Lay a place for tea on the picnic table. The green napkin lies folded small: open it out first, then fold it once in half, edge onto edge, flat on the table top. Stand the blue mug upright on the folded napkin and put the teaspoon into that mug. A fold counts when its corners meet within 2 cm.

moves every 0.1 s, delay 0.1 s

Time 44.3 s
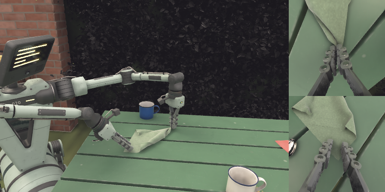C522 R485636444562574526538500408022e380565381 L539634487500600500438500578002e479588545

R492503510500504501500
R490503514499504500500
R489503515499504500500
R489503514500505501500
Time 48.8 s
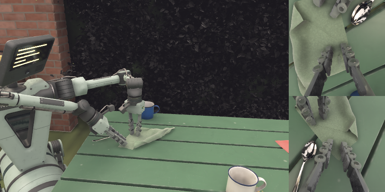C522 R478636453564574519528500404022e382557388 L492636473500600500411500546022e473592554

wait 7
L500501500500500500490
L500501500500500500490
L501501500500500500490
hold
L500501500500500500491
L500500500500500500494
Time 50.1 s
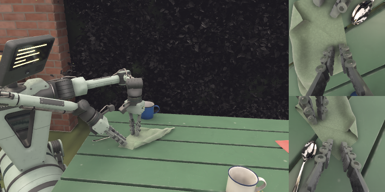C522 R478636453564574519528500404022e382557388 L492636473500600500411500546010e473592554

hold
L500500500500500500495
hold
hold
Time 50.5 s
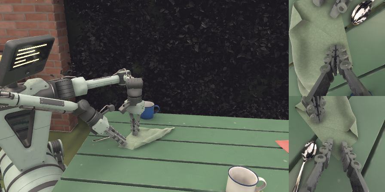C522 R478636453564574519528500404022e382557388 L491636473500600500411500546000e473592554

L501499499500500501523
L501498499
L502499499
hold
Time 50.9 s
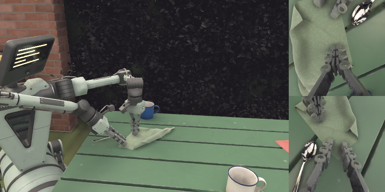C522 R478636453564574519528500404022e382557388 L492636473499600500411499546000e473592554

L501502500
L500503500
L500503500
L500503500
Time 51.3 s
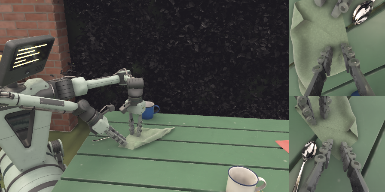C522 R478636453564574519528500404022e382557388 L492636473500600500411500546023e473592554

hold
L500503500500500500500
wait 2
L500503500500500500490
L500503500500500500490
L500503500500500500490
hold
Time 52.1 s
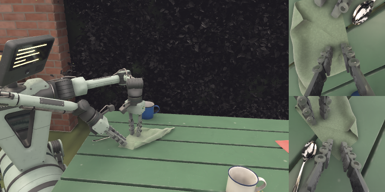C522 R478636453564574519528500404022e382557388 L492636473500600500411500546022e473592554

L501502500500500500492
L501502500500500500493
hold
hold
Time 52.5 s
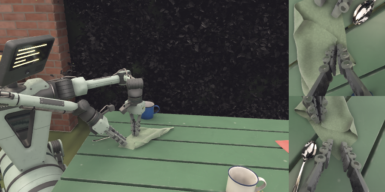C522 R478636453564574519528500404022e382557388 L492636473500600500411500546003e473592554

L500501500500500500495
hold
hold
hold
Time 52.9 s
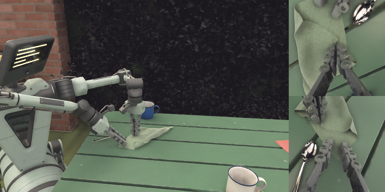C522 R478636453564574519528500404022e382557388 L492636473500600500411500546002e473592554

hold
hold
L504488495500503501500
L509475489500507501500
L513472484500510500500
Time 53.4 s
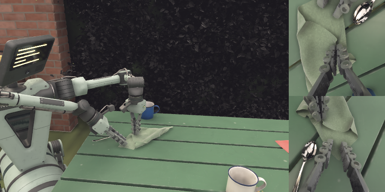C522 R478636453564574519528500404022e382557388 L494631470499600500414500551002e475591551

L516475481500511499500
L519478478500512499500
L521483476500512500500
L523488474499513499500
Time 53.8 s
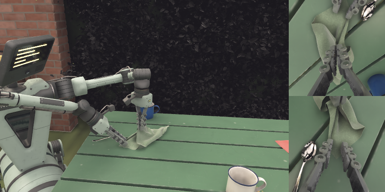C522 R478636453564574519528500404022e382557388 L502622461499600500424499565002e481586539

L523492473499514499500e510487472
L523497473500514499500
L525500473500513498500
L523506473499514498500
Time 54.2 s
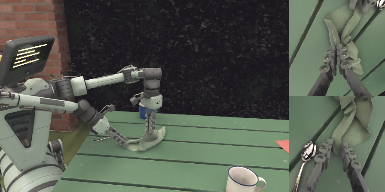C522 R478636453565574519529500404022e382557388 L512620449499600500440499580002e485581526

L522511473499514499500
L520517476499513499500
L518521479500511499500
L514521484500509499500
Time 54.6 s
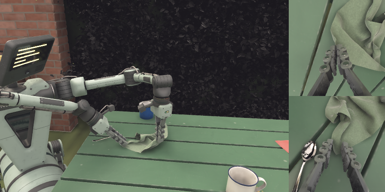C522 R478636453564574519529500404022e382557388 L520626438499600500456500590002e488581515

L509520489499506499500e502501490
L507519492499505499500
L506517493500505500500
L503512496500503500500
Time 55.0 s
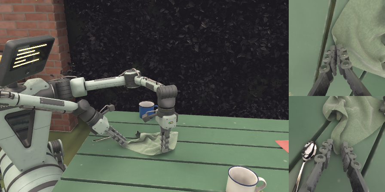C522 R478636453564574519529500404022e382557388 L524633434500600500463500593002e488582512

hold
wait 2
L500500500500500500540
L500500500500500500540
R499504500 L500500500500500500540
